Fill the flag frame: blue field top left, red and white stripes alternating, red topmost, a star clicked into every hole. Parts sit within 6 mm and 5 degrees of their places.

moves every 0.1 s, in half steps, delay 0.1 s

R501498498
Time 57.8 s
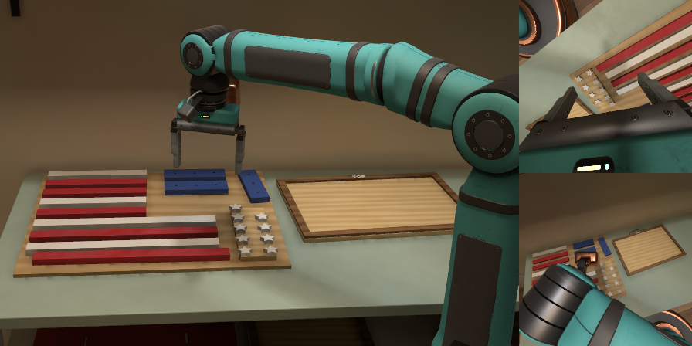C525 R482654570500600500402500519110

R498500499500496500500
R495502502500490500500
R486508506500478500500
R478514509500468500500
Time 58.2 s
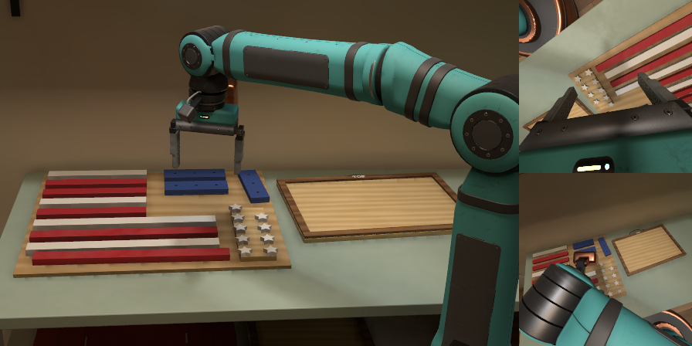C525 R481655570500600500401500515110

R471518512500462500500
R470520514500458500460
R470518514500456500460
R470520514500456500460
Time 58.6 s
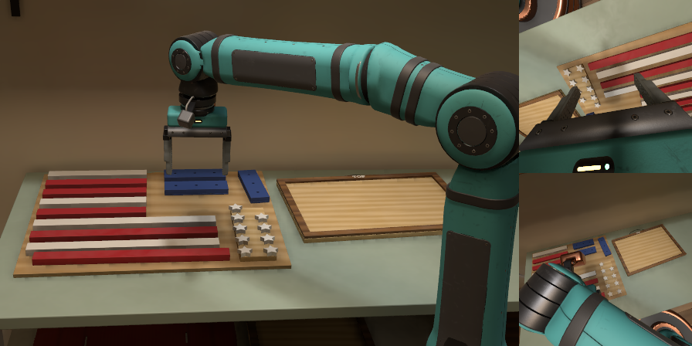C525 R476658573501600500400501492087

R468520515500456500462
R468520515500456500500
R468520515500456500500
R470520514500456500500
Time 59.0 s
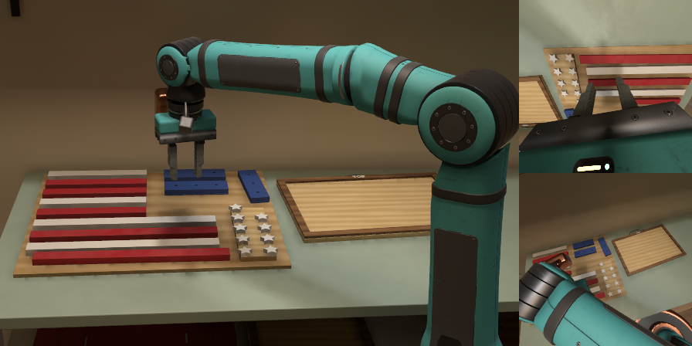C525 R470662576501600500406501465038

R470520514500456500500
R469520516500456500500
R468520515500456500500
R468520515500456500500
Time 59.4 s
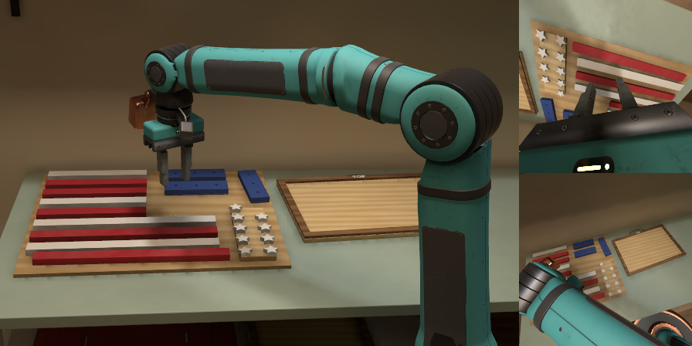C525 R464666579502600500419501441038

R469520513500456500500
R469520516499456502500
R469518516499456502500
R469520516500456500500
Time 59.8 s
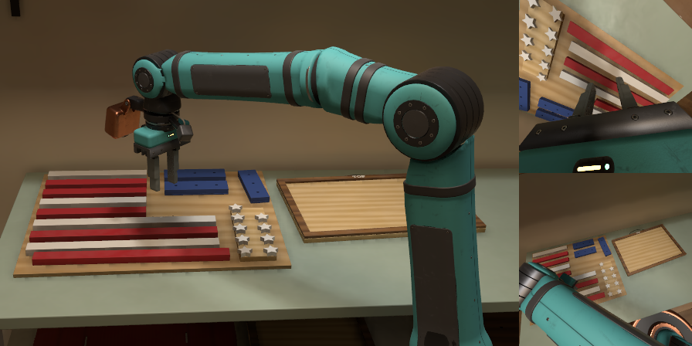C525 R458670582502600500439501421038

R470518514500456500500
R471520512500456500500
R476518512500456500500
R477516511500456500500
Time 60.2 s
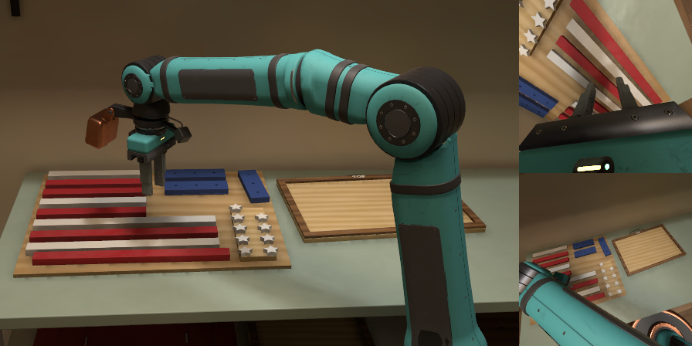C525 R453674585502600500462501407038

R479516510500456500500
R480516508500456500500
R483516507500456500500
R483516507498456499500
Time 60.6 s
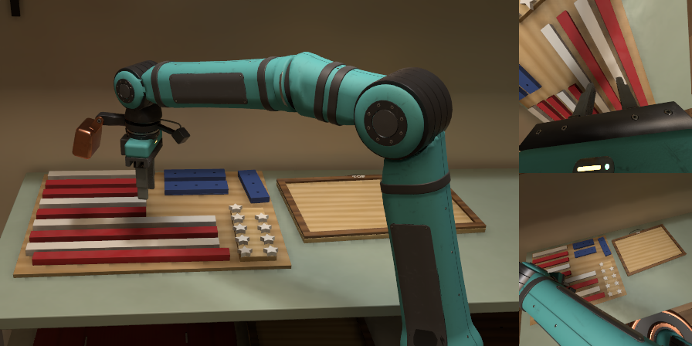C525 R449677587502600500489501401038

R476528512498462499500
R460550520500474500500
R450574524500486500500
R447592525
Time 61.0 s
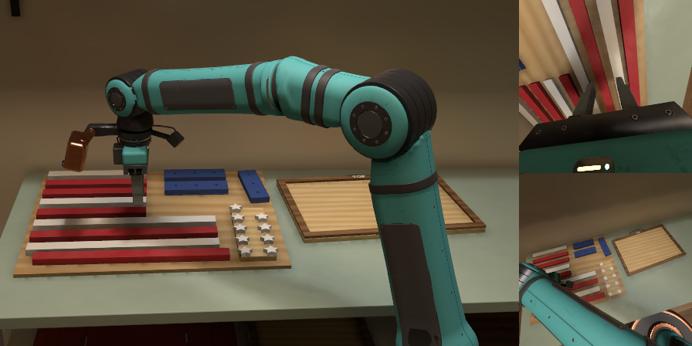C525 R444684590502600500510500400038

R459586519
R476570512
R491542504
hold
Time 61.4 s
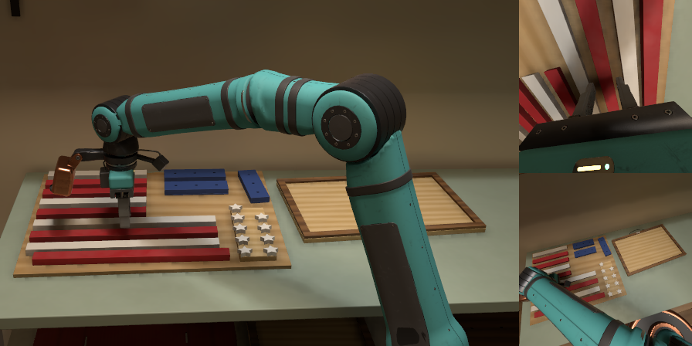C525 R437699593503600500511500401038

hold
R501498498
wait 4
R502494496
hold
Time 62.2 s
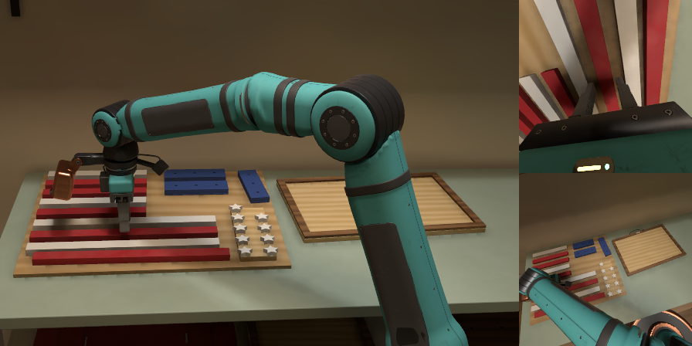C525 R437700594503600500511500401038

hold
hold
R502498496
R504508497
R504518497
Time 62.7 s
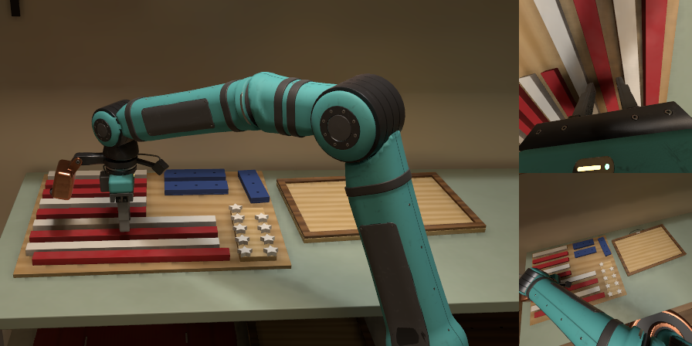C525 R437700593503600500511500401038

R503526499
R501524498
R501514498
R501506498
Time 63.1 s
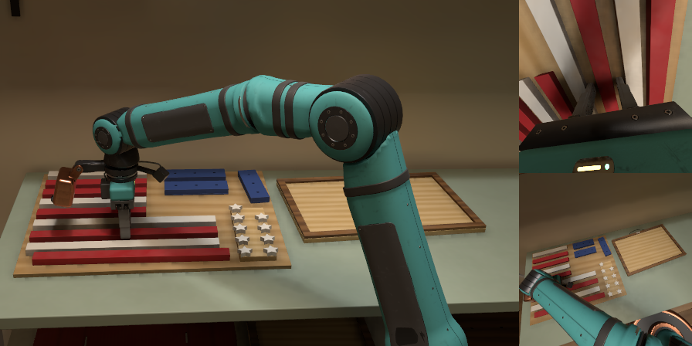C525 R437705593503600500511500401038

hold
hold
R501496498500500500484
hold
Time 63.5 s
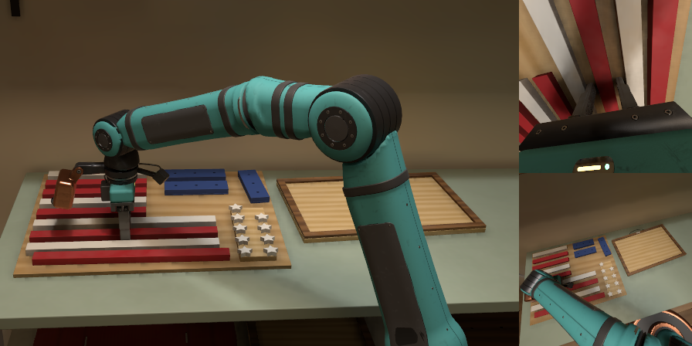C525 R437706593503600500511500401038

hold
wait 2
R501496498502500501492
hold
hold
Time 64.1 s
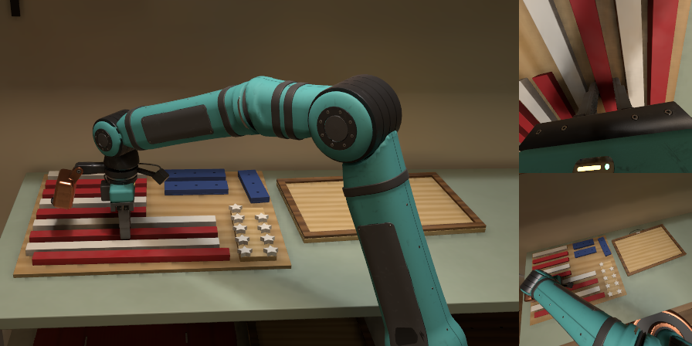C525 R437705593503600500511500401027

R501496498500500500500
hold
R503494499
R505480498
R510460498
R529434501
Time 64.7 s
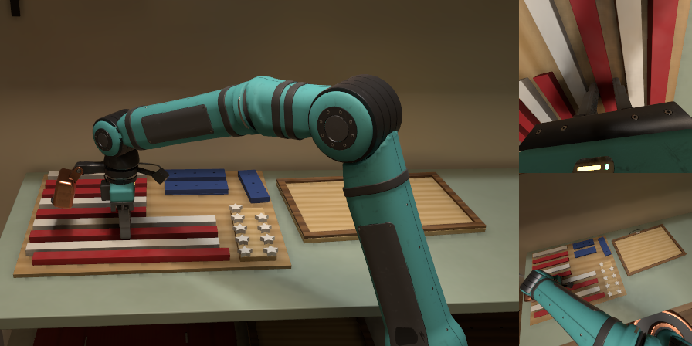C525 R437705593503600500511500401027

R551418506
R580418510
R601430513
R618452515500498500500
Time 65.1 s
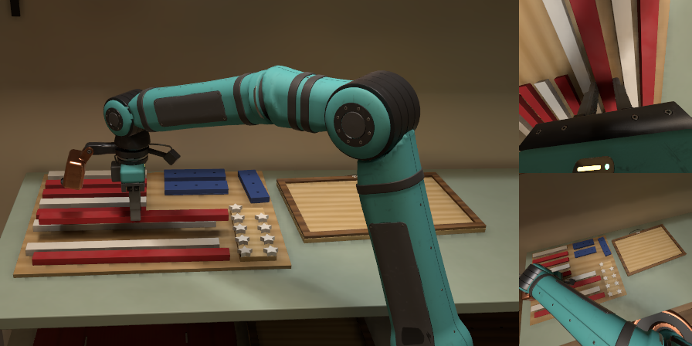C525 R444693594502600501511500401027

R626468517
R630484517
R630492517
R630496517500498500500
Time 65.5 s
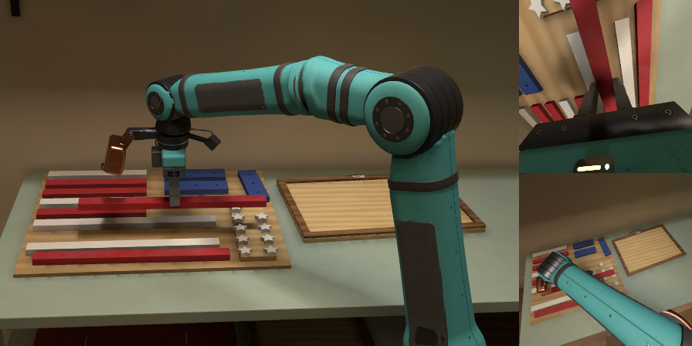C525 R466686597502600500512500401027

R630496517
R632496518
R633496516
R632496518501498498500
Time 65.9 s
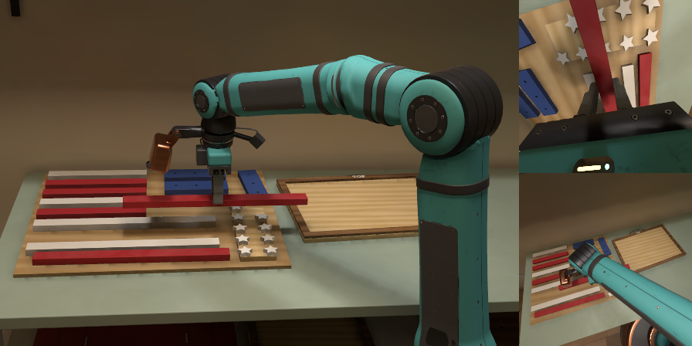C525 R489686601501600500513500401027

R630498517
R630498517
R632496518500498500500
R632496518
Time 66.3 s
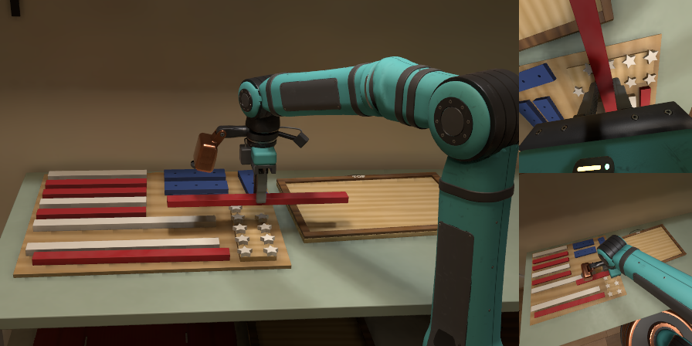C525 R512686604501600500514500401027

R632496518
R632498518
R632496518
R632496518500498500500
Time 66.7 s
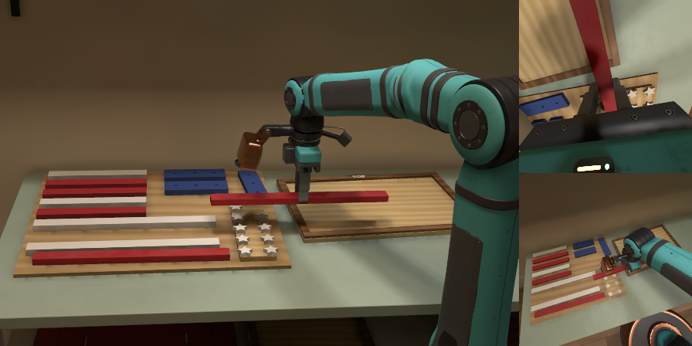C525 R535686607501600500515500401027

R632496518
R632500518
R630502517503498499500
R630512519
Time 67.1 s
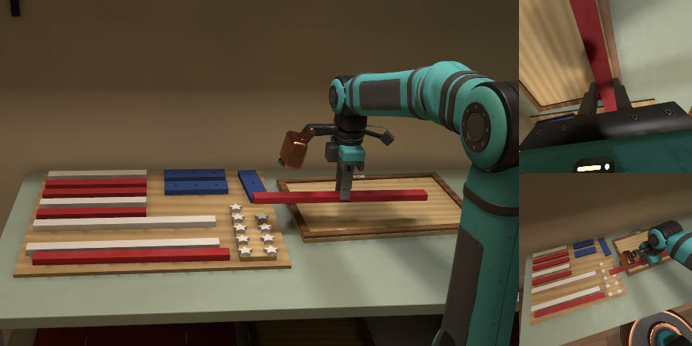C525 R558686611500600500516500401027

R625522519
R609538515
R588548513
R555548508
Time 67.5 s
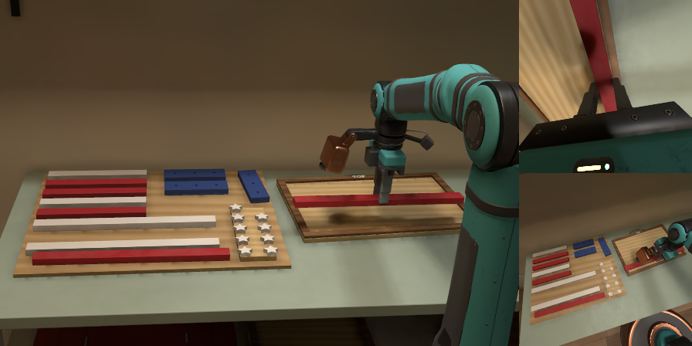C525 R580690614500600501517501401027

R529540506
R509524500
R503512499
hold
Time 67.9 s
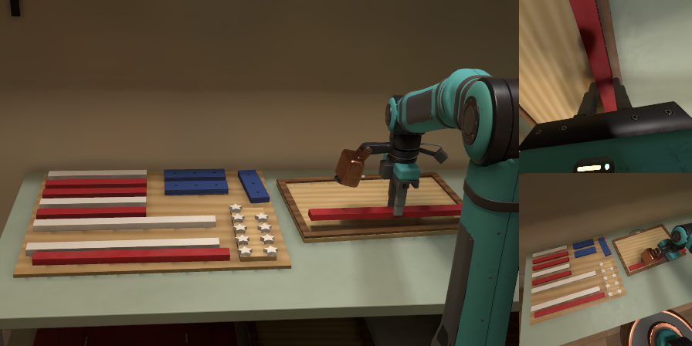C525 R587698615501600501517501401027

hold
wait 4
R498498499
hold
hold
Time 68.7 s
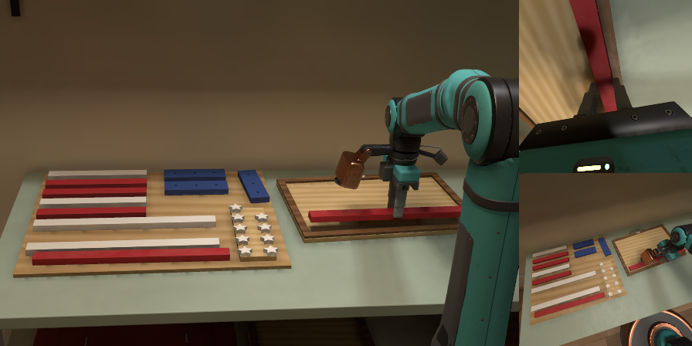C525 R587699615501600501517501401027

hold
R499508497
R498518499
R498522499
R500518500
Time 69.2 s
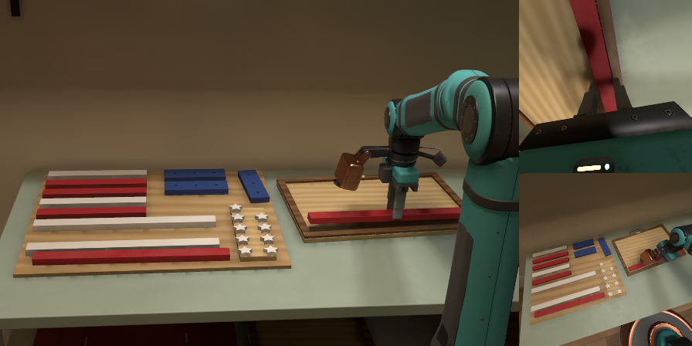C525 R587700615501600501517501401027

R503510499
R505504498
R505504498
R504506497499500497500
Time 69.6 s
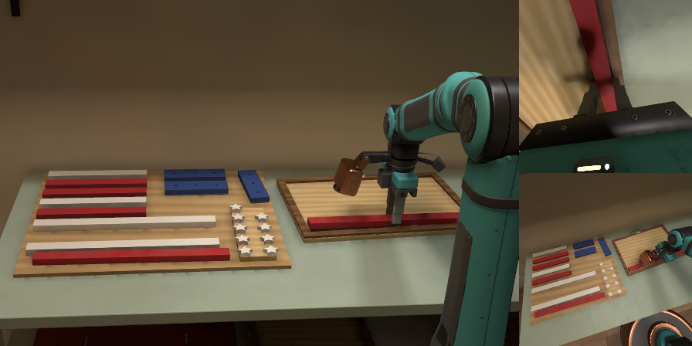C525 R587703615501600501517501401027

R500506496500500496500
R500504496
R500500496
R500500496500502500510
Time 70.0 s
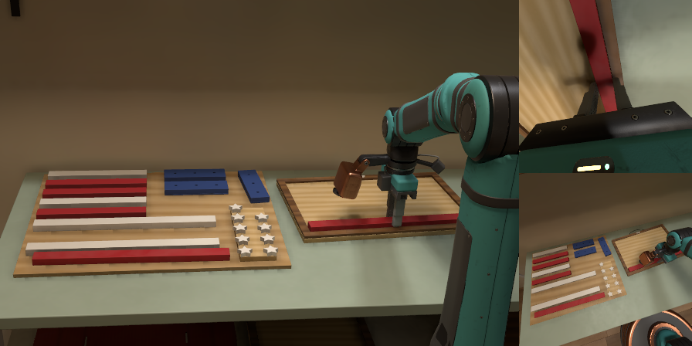C525 R587704615502600501517500401027

hold
hold
hold
hold
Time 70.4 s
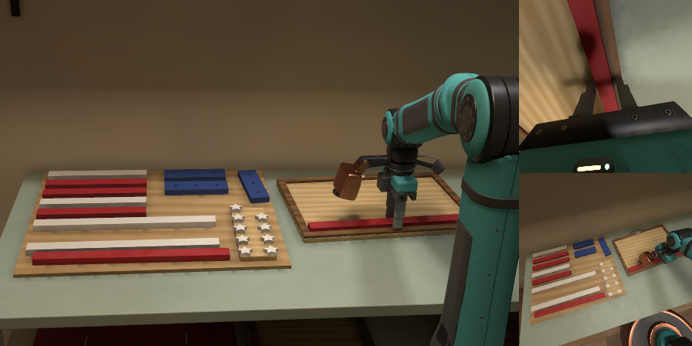C525 R587705615503600500516500401037

hold
R494478499
R483458498
R462432496
R440422494
R414424492
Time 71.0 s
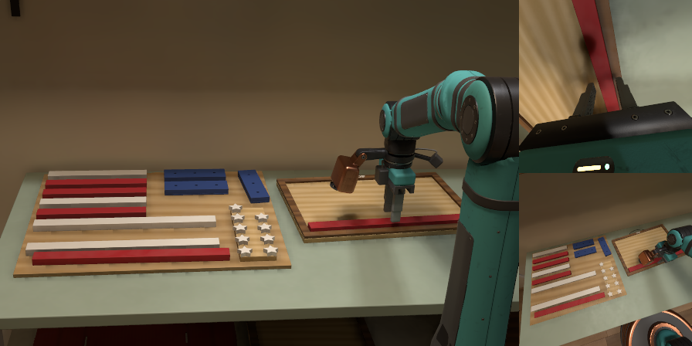C525 R584699615503600501516500401037

R395436491
R381458491
R375476490
R370490490499502502500
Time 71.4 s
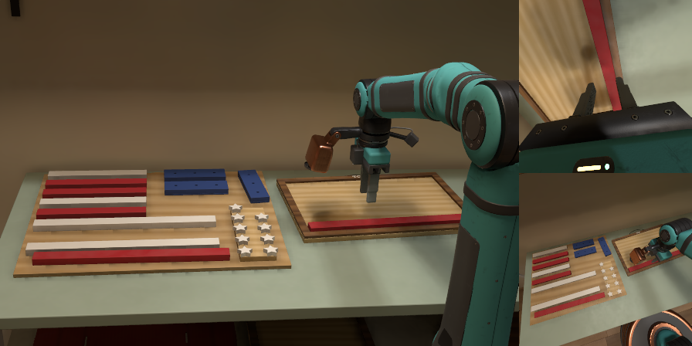C525 R567687614503600501516500401037

R369496489
R369498489
R370498490
R370500490
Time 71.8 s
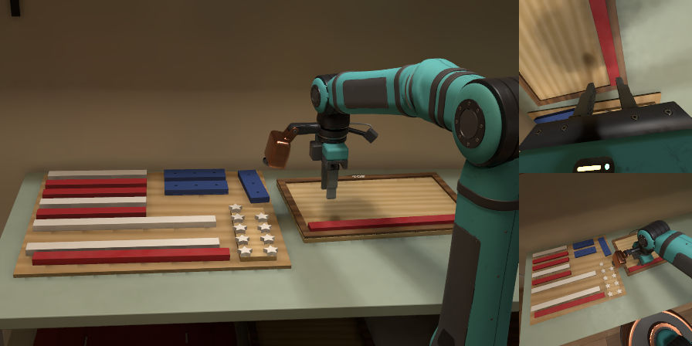C525 R544686612503600500515500401037

R370498490502502501500
R370500490
R370498490
R370500490499502502500
